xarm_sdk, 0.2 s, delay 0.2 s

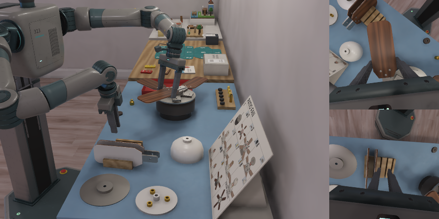R 555 -190 144, -3 23 -97, -14 96 24, 25. L 669 97 196, -12 -19 -97, -87 49 1, 84. Base. Camera 1147 -1209 771, -32 85 -43, 94 35 -1
right.set_servo_cartesian([555.1, -190.0, 143.8, 166.4, 0.1, -171.6])
right.set_gripper_position(166)
left.set_servo_cartesian([668.7, 97.4, 195.7, 179.4, -12.9, -119.0])
left.set_gripper_position(557)
base.move(0.0, 0.0, 0.0)

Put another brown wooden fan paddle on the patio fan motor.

right.set_servo_cartesian([569.6, -215.7, 137.5, 179.7, -0.2, -170.7])
left.set_servo_cartesian([749.7, 140.5, 185.2, 179.9, -13.1, -77.5])
left.set_gripper_position(491)
base.move(0.1, 0.0, 0.0)
